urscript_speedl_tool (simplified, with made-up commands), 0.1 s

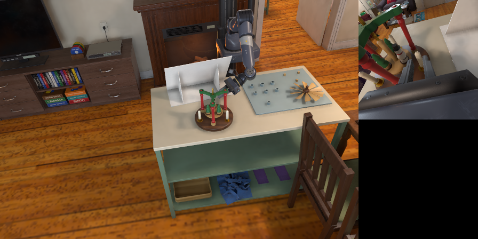R 131 1012 1324, -87 42 -27, -29 0 96, 24. Base. Camera 1112, -7 67 74, 99 11 0

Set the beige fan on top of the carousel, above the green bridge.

speedl(in_tool([-0.072, -0.045, -0.222, 0.42, -0.03, -0.23]), a=5)
rq_move(200)
set_base([0.000, 0.000, 0.00])
